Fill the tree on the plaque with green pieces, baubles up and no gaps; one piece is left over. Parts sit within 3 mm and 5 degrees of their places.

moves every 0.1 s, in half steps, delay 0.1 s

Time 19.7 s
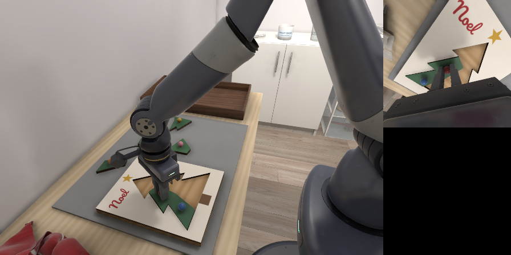C535 R480622349500600500436500577017e534499341

hold
hold
R502500501500500500517
hold
hold
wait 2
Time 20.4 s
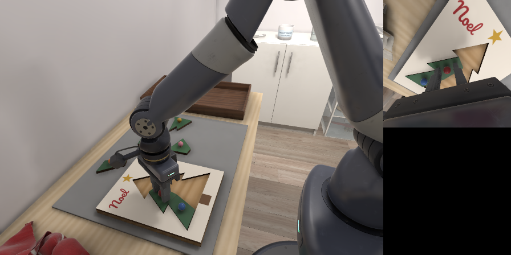C535 R480622348500600500436500577034e534499341

hold
R497488505
R487468513500502500500
R464462531500504500500
R439472550500506500500
R421486563500508500500
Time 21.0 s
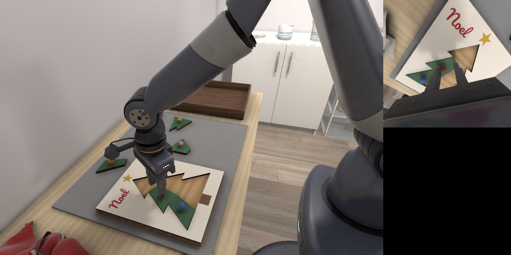C535 R476617352500600500437500578034e534499343

R414496569500508500500
R416500569499508502500
R416500569501508503500
R417498568502508501500
R420500565500508500500
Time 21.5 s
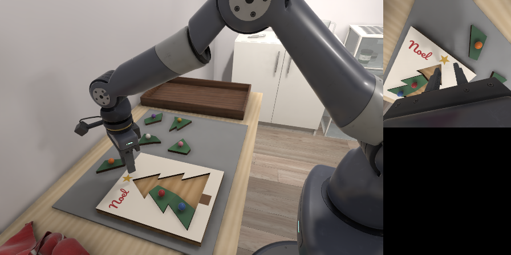C535 R453616369500600500443500582034e522513352

R433504553
R453510539501504503500
R473510522
R488508510
R496504503
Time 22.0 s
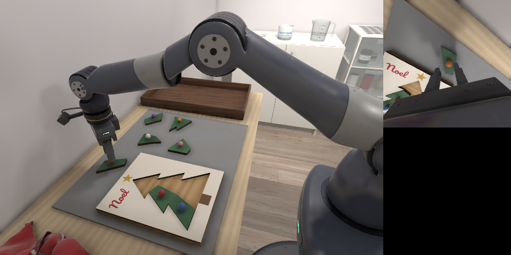C535 R437618382501600500447501585034e513531358

R500502500
hold
hold
hold
R501510503
R503524504
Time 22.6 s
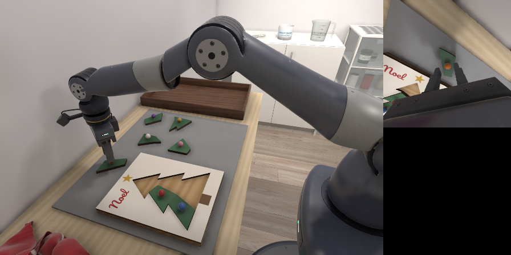C535 R436619382500600500447500585034e513532358

R504530504
R504526502
R503516499
R503506499
hold
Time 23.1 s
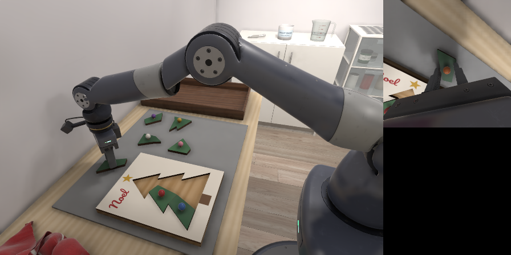C535 R436626383500600500447500585034e512536359

R502498501
R502498501500500500480
hold
hold
hold
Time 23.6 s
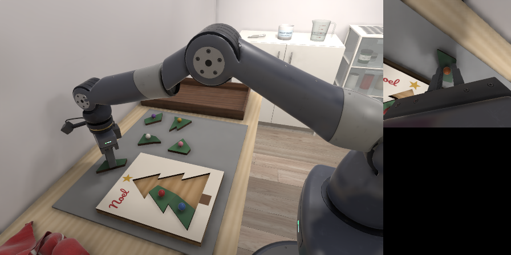C535 R436626383500600500447500585019e512536359

hold
hold
R502490501500500500496
R503474499
R503462499
R500460500
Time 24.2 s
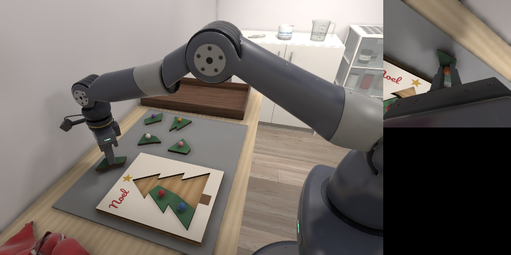C535 R437623383500600500447500585017e512535359

R502470501
hold
hold
hold
hold
R511482496500516500500
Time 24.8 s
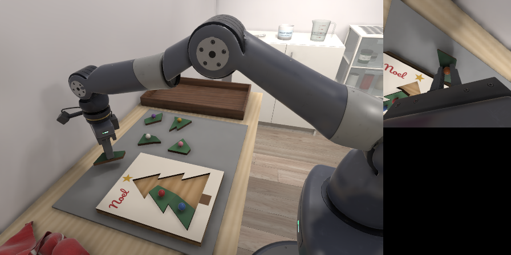C535 R437618383500600500447500585017e513532359

R524468492500534500500
R540470487499554502500
R551482483500570500500
R554490482500576500500
R555496481500578500500
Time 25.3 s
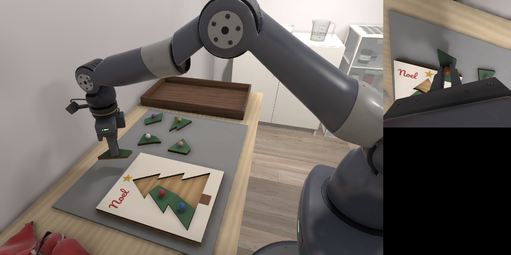C535 R444613380500600500482500598017e518521357

R556498481498580499500
R556498481498580499500
R558498482500580500500
R556498481500580500500
R556498481500580500500
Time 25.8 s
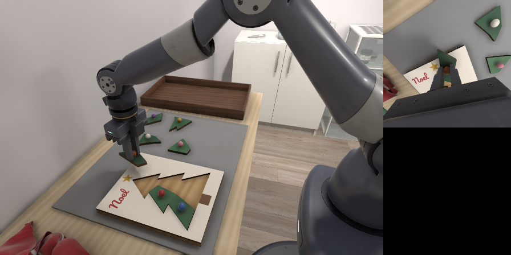C535 R459613375500600500554499584017e527508354

R556498481499580502500
R556498481499582502500
R556498481498582499500
R556498481498580499500
R556498481500580500500
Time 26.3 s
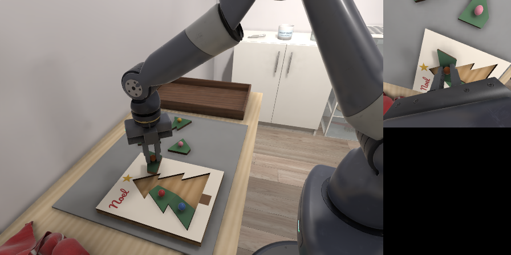C535 R473613370500600500597500524017e536499351

R556498481500580500500
R555498481500580500500
R556500481500580500500
R556500481500580500500
R554506482497578501500
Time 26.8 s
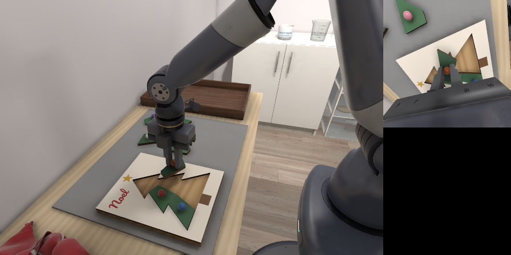C535 R488613365500600501587500451017e544492348

R551512483497572501500
R539520489500554500500
R523522494501534498500
R511520496500516500500
R504512497500506500500
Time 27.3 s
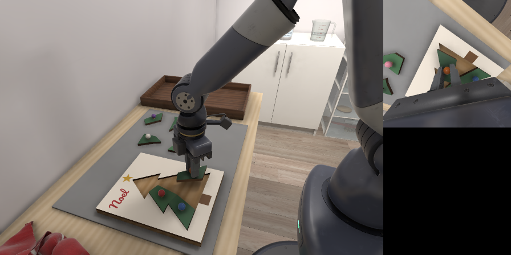C535 R500617361501600500546500411017e547490347

R503506499
hold
hold
hold
R502504501
R504512502
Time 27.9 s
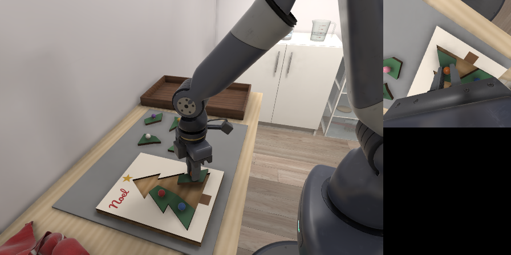C535 R500619361501600500545500411017e547491347

R504516502
R504516502
R505510503
R508504506
R506500505
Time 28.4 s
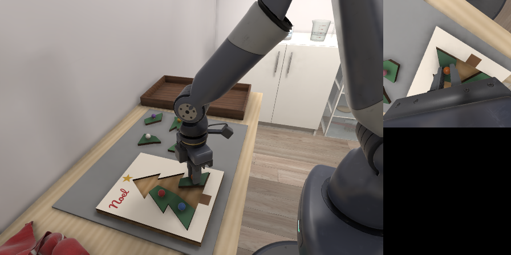C535 R501622362501600500545500411017e544492348

R503502504
hold
R502502501
hold
hold
